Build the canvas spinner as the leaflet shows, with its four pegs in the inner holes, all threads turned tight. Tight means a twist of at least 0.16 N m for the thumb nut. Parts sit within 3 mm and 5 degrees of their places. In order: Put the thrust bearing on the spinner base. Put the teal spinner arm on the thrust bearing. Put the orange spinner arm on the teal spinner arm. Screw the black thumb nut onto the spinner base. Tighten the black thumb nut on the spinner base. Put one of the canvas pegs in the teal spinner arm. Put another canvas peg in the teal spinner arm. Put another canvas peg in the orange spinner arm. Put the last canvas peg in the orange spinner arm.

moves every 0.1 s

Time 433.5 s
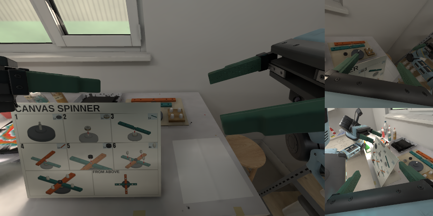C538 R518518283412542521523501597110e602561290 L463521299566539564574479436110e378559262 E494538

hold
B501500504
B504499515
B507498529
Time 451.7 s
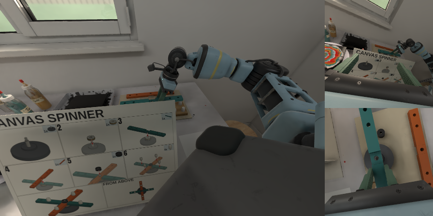C543 R495584357464593494484500599032e588543337 L427519263513539591598479495110e383557181 E457543

hold
hold
hold
R500504500
R500508501
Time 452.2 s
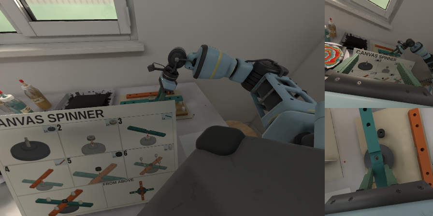C543 R495585357464593494484500599032e588543337 L427519263513539591598479495110e383557182 E457543

R501509501
R501507500
R500506499
R500506500
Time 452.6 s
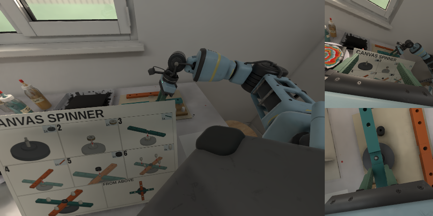C543 R495588357465593494484500599032e589544337 L427519263513539591598479495110e383557181 E457543

R500504500
hold
hold
R500503500
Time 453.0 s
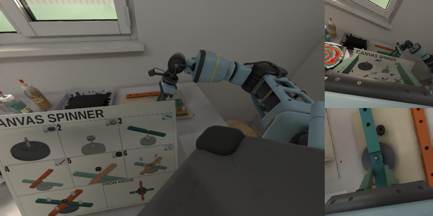C543 R495589357464593494484500599032e589545337 L427519263513539591598479495110e383557181 E457543

R500506500
R500506500
R500504500500500500518
R500502500
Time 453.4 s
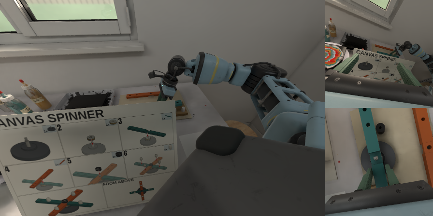C543 R495592357465593494484500599044e589546337 L427519263513539591598479495110e383557181 E457543

R500501500
hold
hold
hold
R500489500
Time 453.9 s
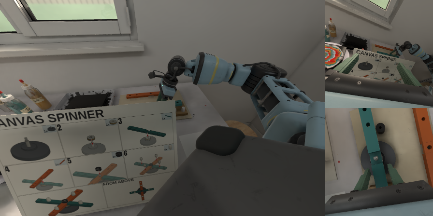C543 R496592357465593494484500599050e589546337 L427519263513539591598479495110e383557181 E457543

R500478503
R499476516e493491503
R497482530500500501500
R497496539
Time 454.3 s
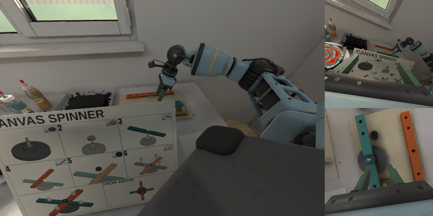C543 R495583366464593494484500599050e586543338 L427519263513539591598479495110e383558181 E457543

R497509543
R497514545
R497515546
R497514545
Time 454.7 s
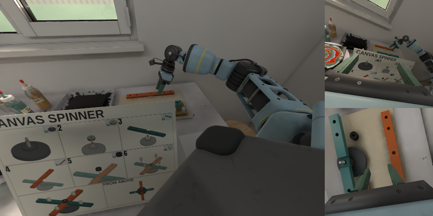C543 R494589386464593493484501599050e576545341 L427519263513539591598479495110e383558181 E457543

R497513542
R497511534
R498508523
R499504511
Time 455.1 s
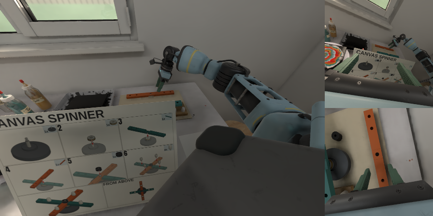C543 R493593398464593493484501599050e564547343 L427519263513539591598479495110e383558181 E457543

R500501503
hold
hold
R495514499
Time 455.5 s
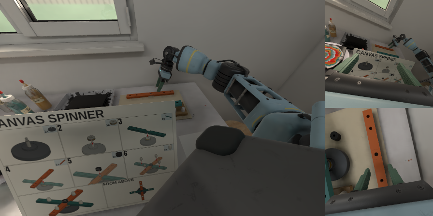C543 R493593399464593494484500599050e563547343 L427519263513539591598479495110e383558181 E457543

R490526497
R490524497
R494514499
R498506500501501501500
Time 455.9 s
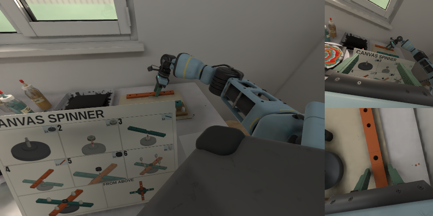C543 R489602398464593494484500599050e561551343 L427519263513539591598479495110e383558181 E457543

hold
R500500500500500500500
R500500500500500500460
R500500500500500500460
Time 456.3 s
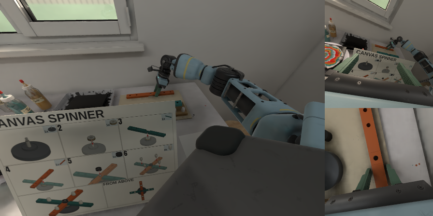C543 R489603398463593495485500599036e561551343 L427519263513539591598479495110e383558181 E457543

R500500500500500500460
R500500500500500500468
hold
hold
R500485500
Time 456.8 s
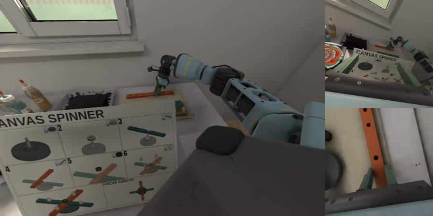C543 R489602397464593494485500599032e561551343 L427519263513539591598479495110e383558181 E457543

R500471498500501500500
R499467492500505500500e512483500
R499472486500509500500
R500481483499514500500
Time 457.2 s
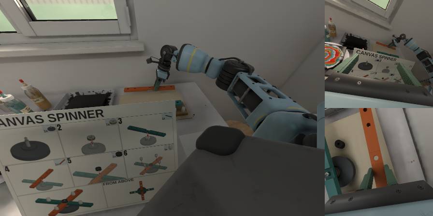C543 R489589393464593499495499600032e566545343 L427519263513539591598479495110e383557182 E457543

R499489482499518501500
R499495480500519500500
R499497478500519500500
R499497478499518500500
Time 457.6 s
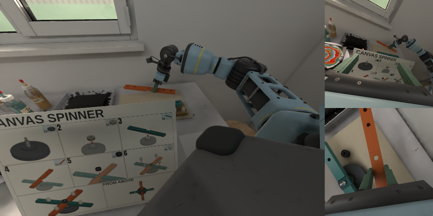C543 R489587384465593510524499597032e575543342 L427519263513539591598479495110e383557182 E457543

R500497478499519500500
R500497478500519500500
R500497477500519501500
R500497477499519501500
